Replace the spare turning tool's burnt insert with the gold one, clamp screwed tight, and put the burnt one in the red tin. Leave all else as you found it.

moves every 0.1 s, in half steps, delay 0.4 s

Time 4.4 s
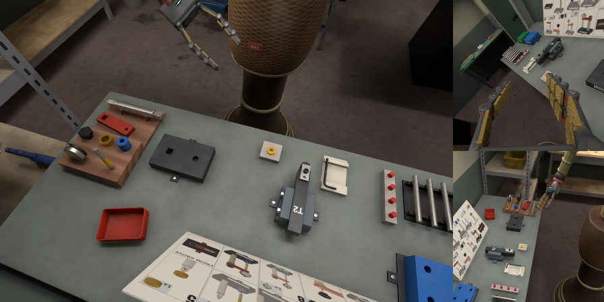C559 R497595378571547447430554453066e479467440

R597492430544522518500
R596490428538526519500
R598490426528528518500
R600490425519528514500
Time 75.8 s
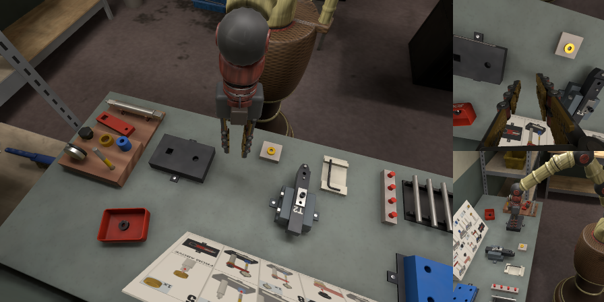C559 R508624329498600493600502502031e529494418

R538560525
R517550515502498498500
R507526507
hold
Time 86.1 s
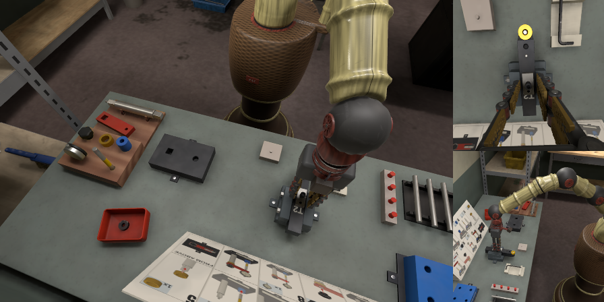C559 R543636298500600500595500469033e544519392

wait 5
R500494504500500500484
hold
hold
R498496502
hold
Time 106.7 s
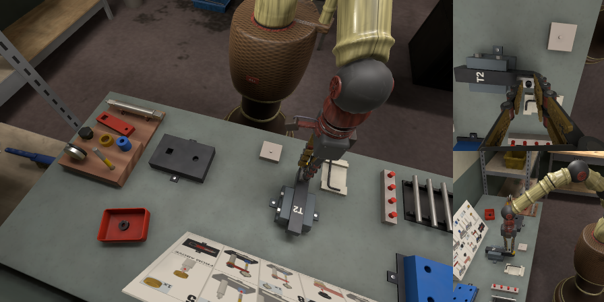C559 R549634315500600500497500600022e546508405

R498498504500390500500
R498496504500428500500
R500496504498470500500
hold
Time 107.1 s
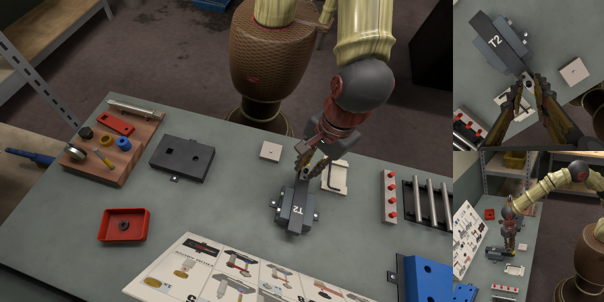C559 R549634315500600500432500574022e546508405

R498496504500500500500
hold
hold
R500498502500500500487
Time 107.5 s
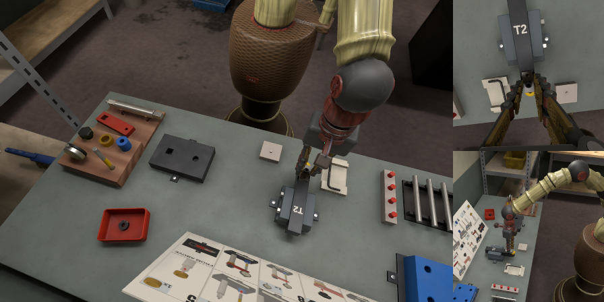C559 R549634315500600500408500539022e546508405

Re499500486
hold
hold
hold
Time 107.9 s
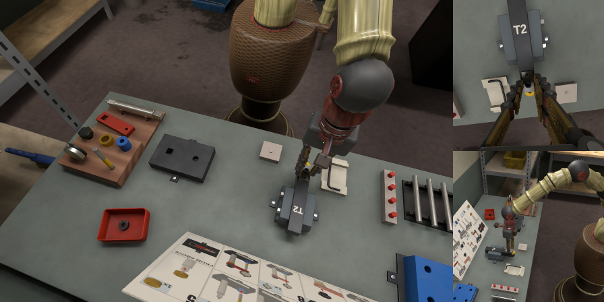C559 R549634315500600500408500539022e546508405

hold
hold
hold
R498494504500524500500
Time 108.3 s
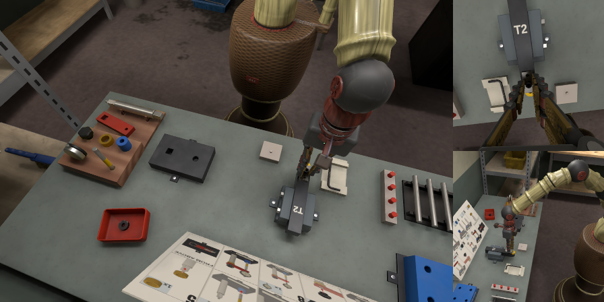C559 R549634315500600500408500539010e546507405

R498494504500568500500
R498496504500602500500
R498496504500616500500
R498496504500618500500
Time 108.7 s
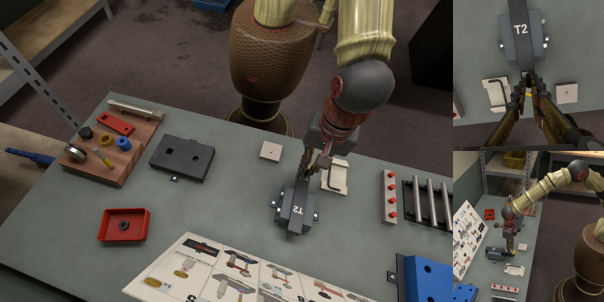C559 R549634315500600500408500540010e546507405

R498496504500618500497
R498496504500616500500
R498496504500616500500
R498496504500618500500
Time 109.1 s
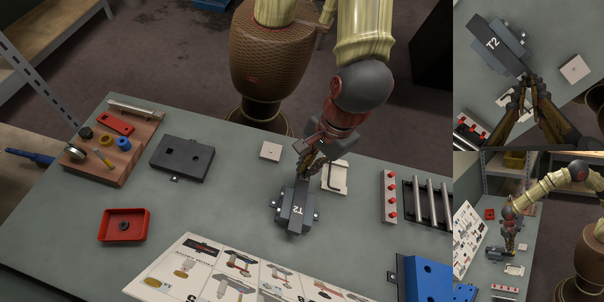C559 R549634315500600500454500589009e546507405

R500496504500618500500
R500496504500618500500
R500496504502618500500
R500496504500618500500
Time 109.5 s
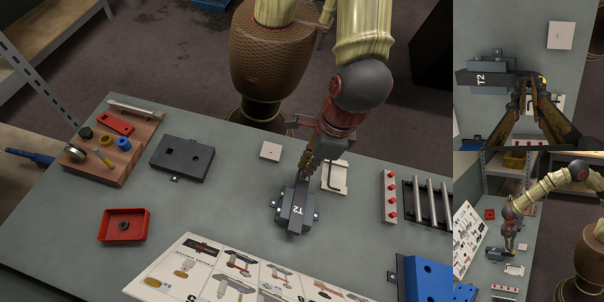C559 R549634315500600500532501595009e546507405

R500496504500618498500
R500496504500616498500
R500496502500616498500
R500496502500618500500
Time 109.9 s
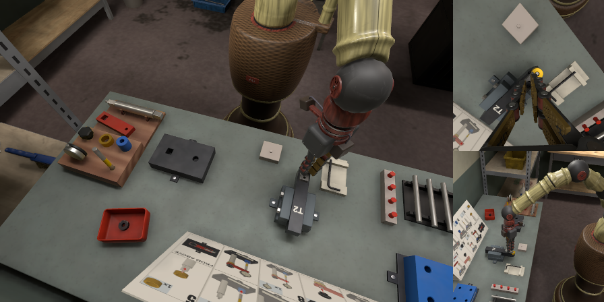C559 R549634315499600500595501532009e546508405

R500496502500618500500
R500496502500618500500
R500496502500618500500
R500496502500618500500
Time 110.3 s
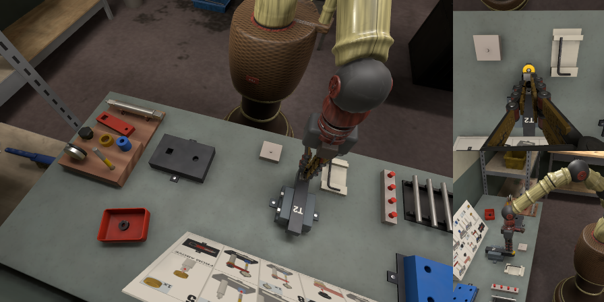C559 R549634315500600500589500454008e546508405

R500496502500618500500
R500496502498616500500
R498496500498616500500
R498496500500618500500
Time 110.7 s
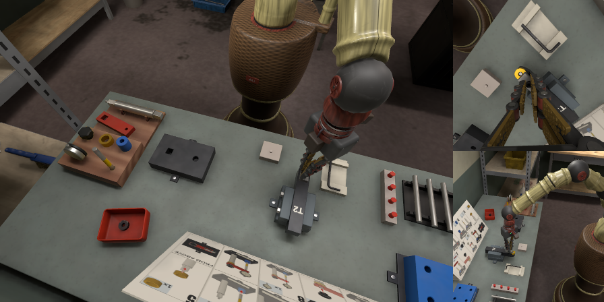C559 R549634316500600500528500404008e546508405

R498496500500618500500
R498496502500618500500
R498496502498618500500
R498496502498594500500
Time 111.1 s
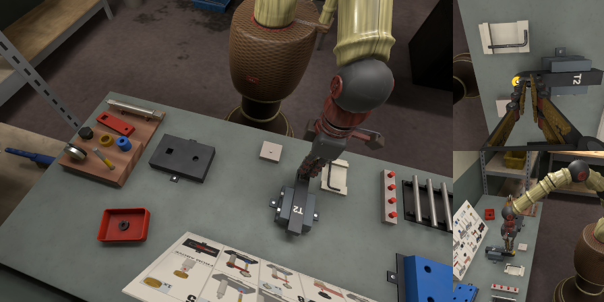C559 R549634315500600500450500413008e546508405

R498496502498550500500
hold
hold
hold
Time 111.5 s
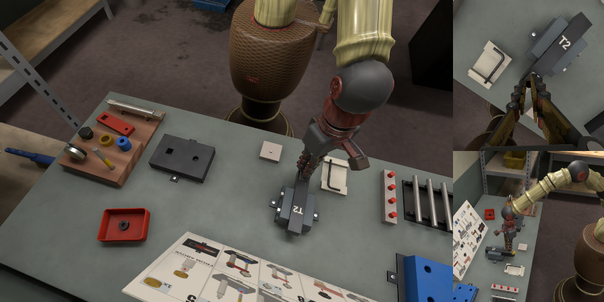C559 R549634315500600500404500472008e546508405

R496496502500498500513
hold
hold
hold
R498496502
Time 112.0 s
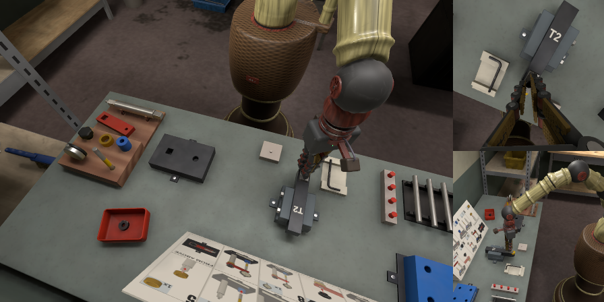C559 R549634315500600500402500478008e546508405

R500496504
hold
hold
R498496504500478500500
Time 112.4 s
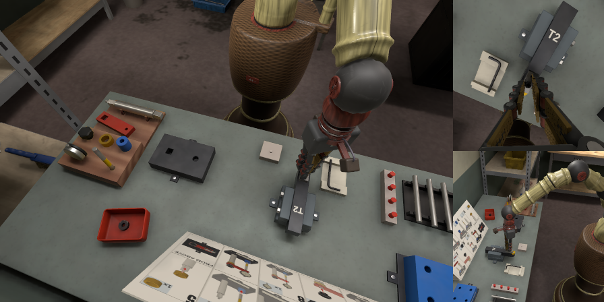C559 R549634315500600500402500478022e546508405

R498496502500436500500
R498496502500402500500
R500498504500388500500
R500498504500386500500
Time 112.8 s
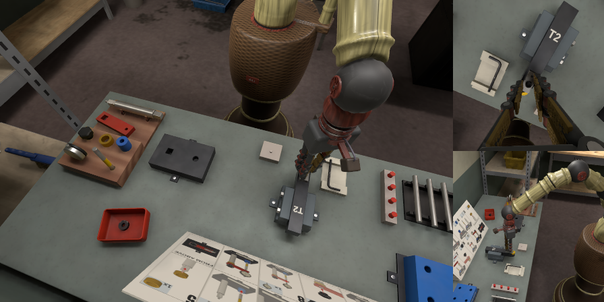C559 R549634315500600500404500474022e546508405

R500496504500386500500
R498496502500386500500
R498496504500386498500
R498496502500386498500
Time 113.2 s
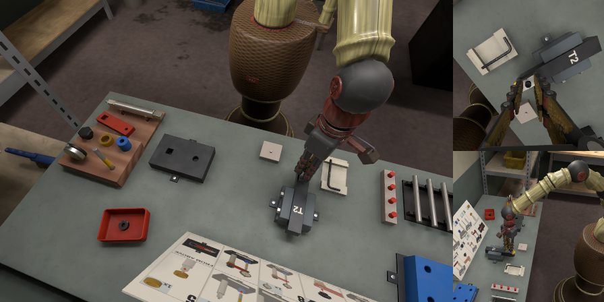C559 R549634315500600500445500417022e546508405

R498496502500388500500
R498496502498388500500
R500496504500386500500
R498496504500386500500
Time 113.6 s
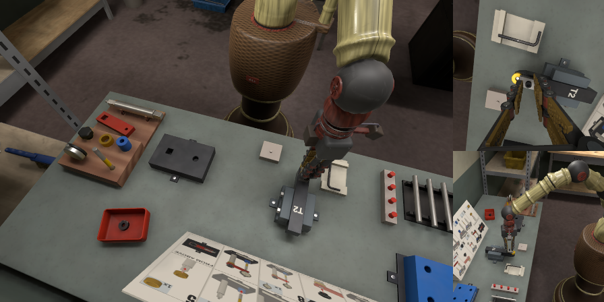C559 R549634315500600500520500402022e546508405

R500496502500386500500
R498496502500386500500
R500496502500386500500
R498496504500386500500
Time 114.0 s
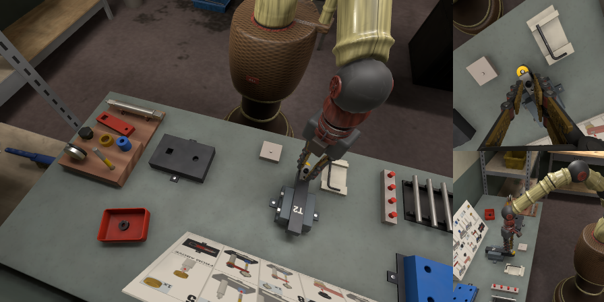C559 R549634315500600500577500436022e546508405

R500496504500386498500
R498496502500388500500
R498496502498388500500
R500496502498386500500
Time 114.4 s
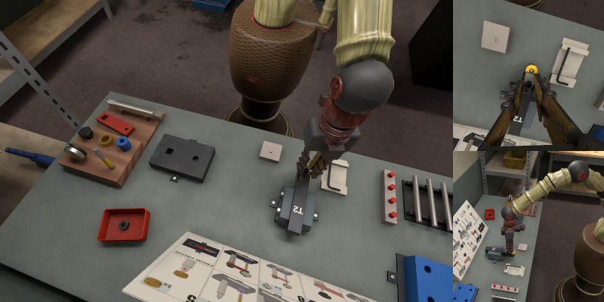C559 R549634315500600500600500509022e546508405

R500496504500386500500
R498496504500386500500
R498496502500386500500
R498496502500386500500
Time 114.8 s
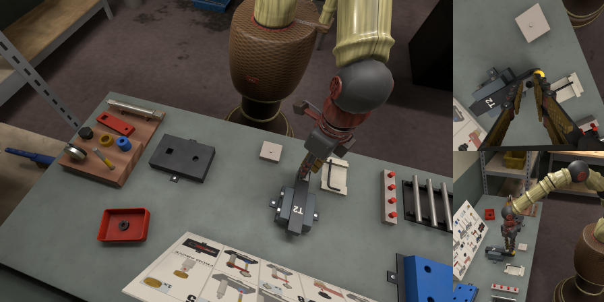C559 R549634315500600500564500576022e546508405

R500496502500386500500
R500496504500388500500
R500496504500388500500
R498496504500410500500
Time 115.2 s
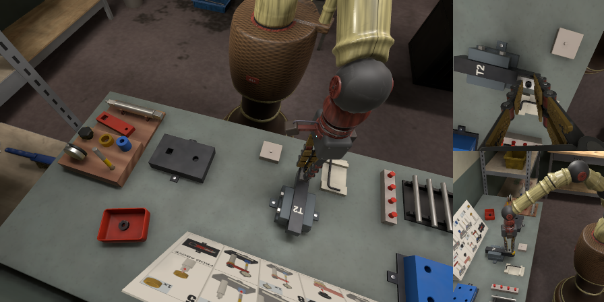C559 R549634315500600500482500598022e546508405

R498496502498450498500
hold
Re502498482
hold
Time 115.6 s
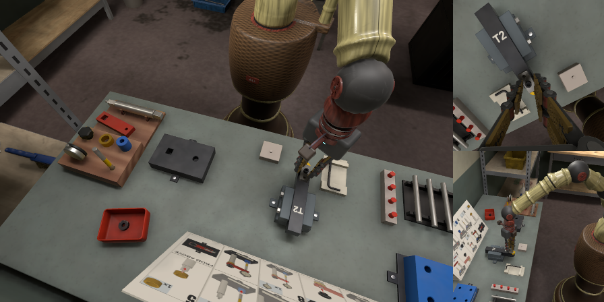C559 R549634315499600500421499561022e546508405

hold
R500498504500500500487
hold
hold
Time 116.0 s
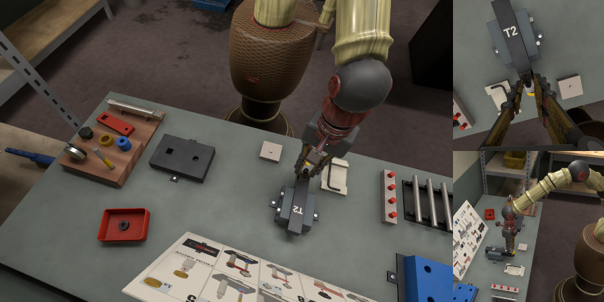C559 R549634315500600499417500555022e546508405

hold
R498496502
hold
hold
hold
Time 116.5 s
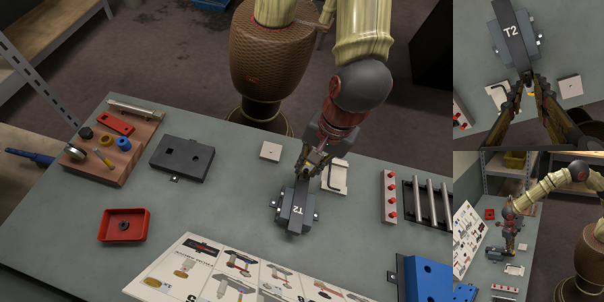C559 R549634315500600500417500555018e546508405

R498496502500508500500
R498496502500544500500
R498496502500584502500
R498496504500608502500
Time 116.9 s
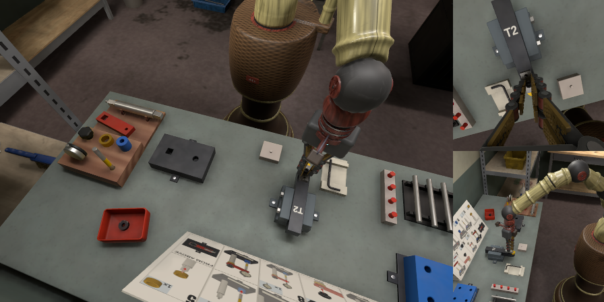C559 R549634315500600500417500555010e546508405

R498496504500614500500
R498496504500616500500
R498496504500616500500
R498496504500614500500
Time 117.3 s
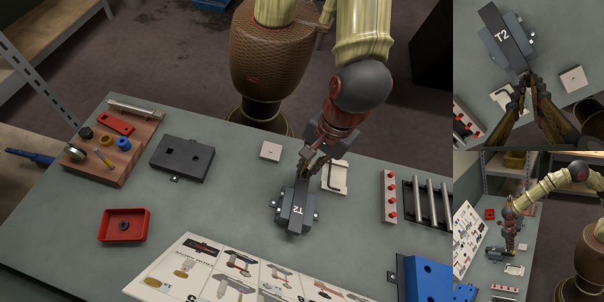C559 R549634315500600500435500576009e546508405

R498496504500614500500
R498496504500616500500
R500496504500616500500
R500496504500614498500
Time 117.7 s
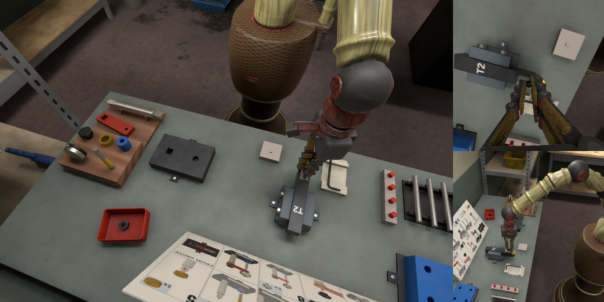C559 R549634315500600500518500598009e546508405

R500496504500614498500
R500496504500614498500
R500496504500614500500
R500496502500614500500
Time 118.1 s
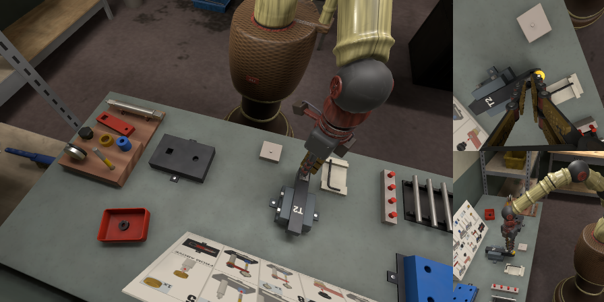C559 R549634315499600500583501556009e546508405

R500496502500616500500
R500496502500616498500
R500496502500614498500
R500496502500614498500
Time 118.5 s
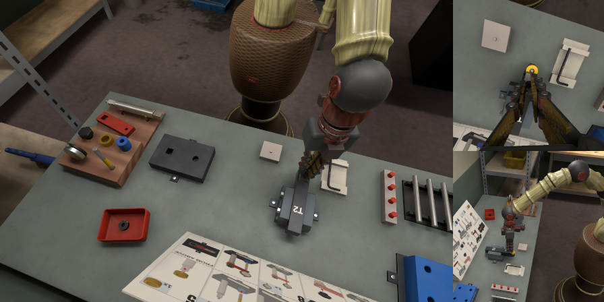C559 R549634315499600500598501482009e546508405

R500496502500614500500
R500496502500616500500
R500496502500616500500
R500496502498616500500
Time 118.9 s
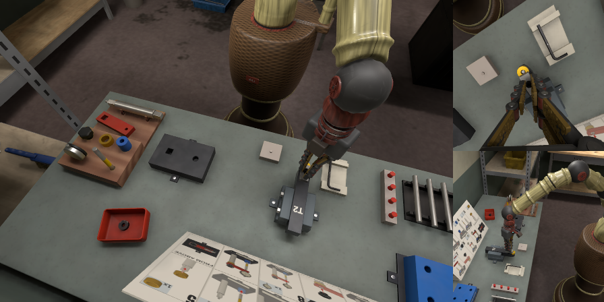C559 R549634315500600500556500417009e546508405

R498496502498614500500
R498496502498614500500
R498496502500608500500
R498496502500570500500
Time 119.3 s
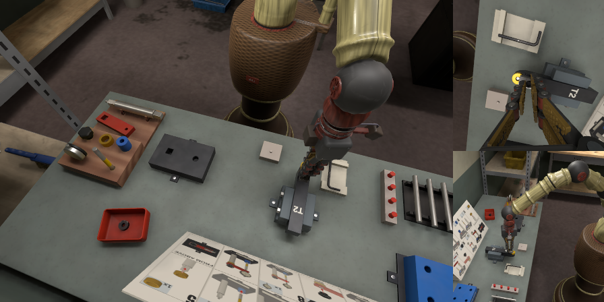C559 R549634315500600500480500402009e546508405

R498496502500530500500
Re499496486
Re499496486
hold
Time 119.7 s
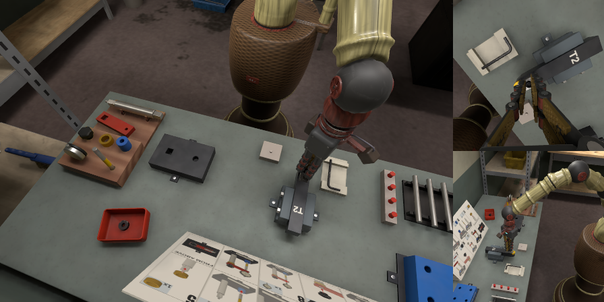C559 R549634315500600500419500442010e546509405

hold
hold
R496496502500500500512
hold
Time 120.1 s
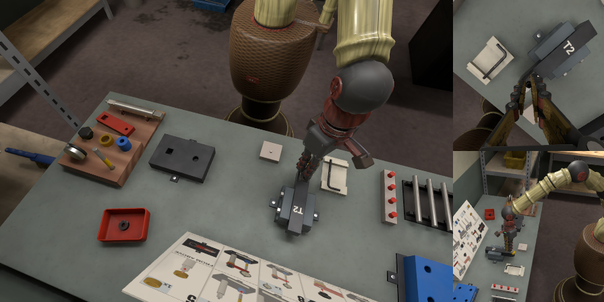C559 R549634315500600500415500447010e546508405

hold
hold
hold
R500496504
hold
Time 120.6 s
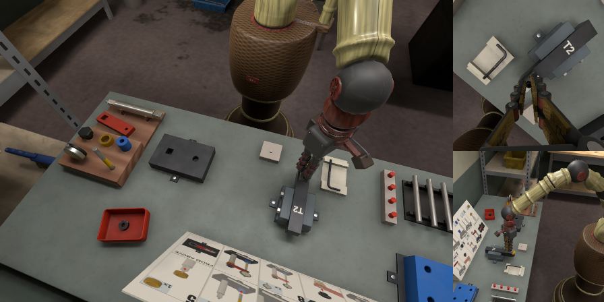C559 R549634315500600500415500447010e546508404

hold
hold
hold
hold
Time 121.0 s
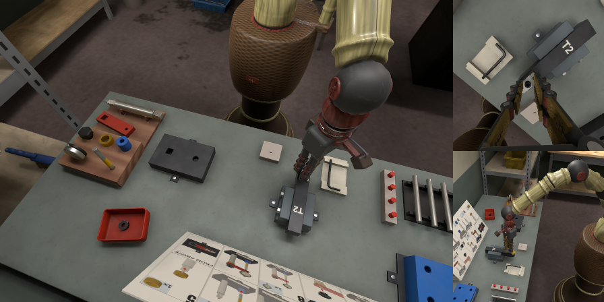C559 R549634315500600500415500447022e546508404

hold
R500486504
R500470504
R509458509498506494500
R524460520499516484500
R539472529500532472500
R549484534499548462500
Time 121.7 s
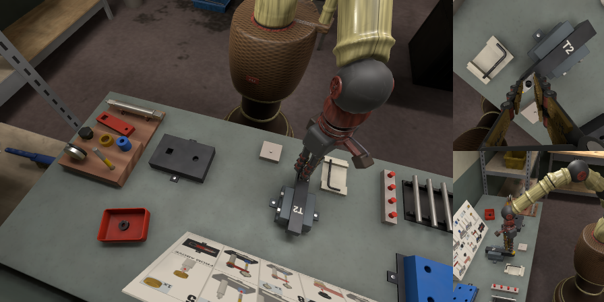C559 R549632315500600500415500447022e546507405

R551500534498558456500
R545512528498562456500
R538528521501564460500
R531542513503568462500
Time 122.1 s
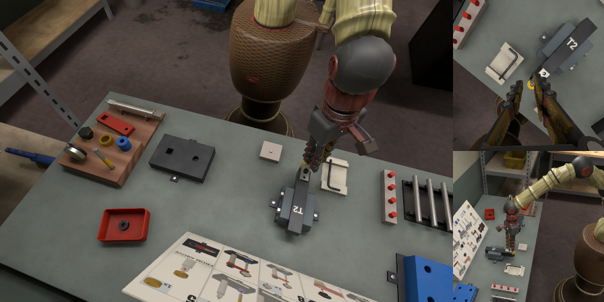C559 R556627320516599497408514464022e544502411

R523554510503562468500
R514558505502548476500
R506546503501530486500
R502524502500514494500
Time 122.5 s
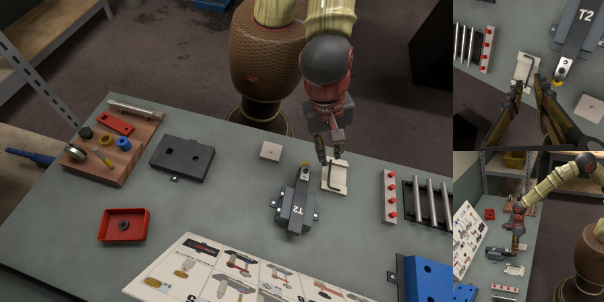C559 R564632324539591484408540505022e541500415

hold
hold
hold
R504516502500500500491
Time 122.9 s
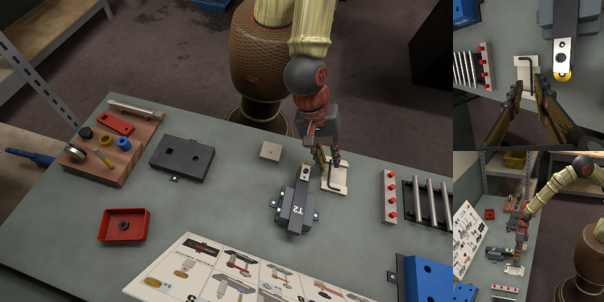C559 R567641324544586475417550526022e540504413

R508534497
R510540497
R510526495
R508516497
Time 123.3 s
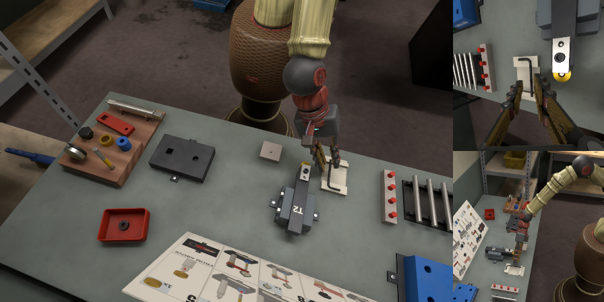C559 R567642323544586475417550526022e540505412

R508510499
R504506502
hold
hold
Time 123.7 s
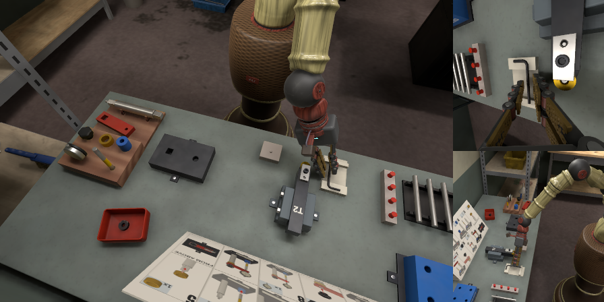C559 R569649322544586475417550526013e541509408

hold
R498496502500500500487
R500496502
hold
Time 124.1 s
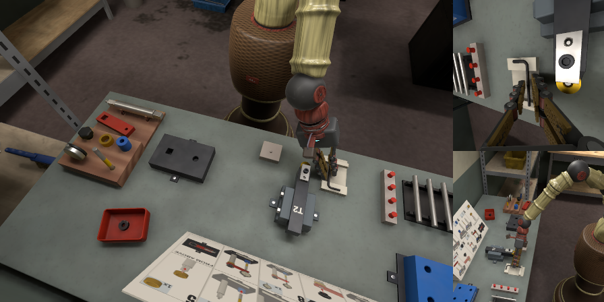C559 R570650322544586475417550526013e541510407

hold
hold
hold
hold
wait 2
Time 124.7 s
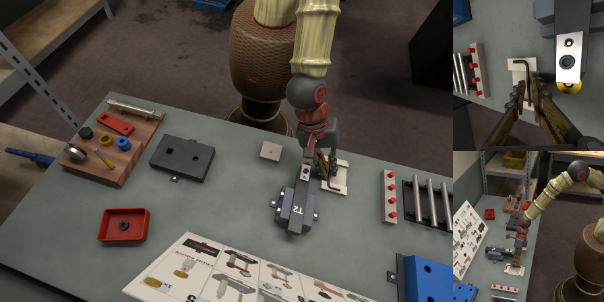C559 R570650322544586475417550526007e541510407

hold
hold
hold
hold
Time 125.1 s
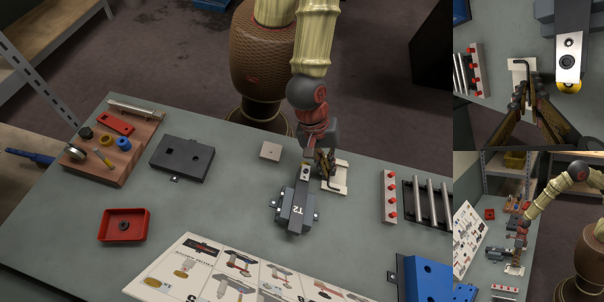C559 R570650322544586475417550526005e541510407

hold
R498492502
R498476502
R500458504498498500500
R500444504495484506500
R500442504491464513500
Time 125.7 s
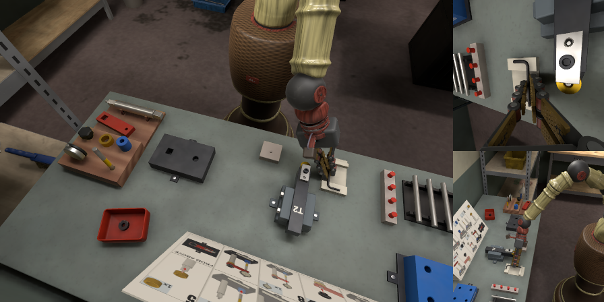C559 R570650322544586475417550526005e541510407

R498450502486440519500
R498462502482422526500
R498468502480412528500
R500472504482410526500
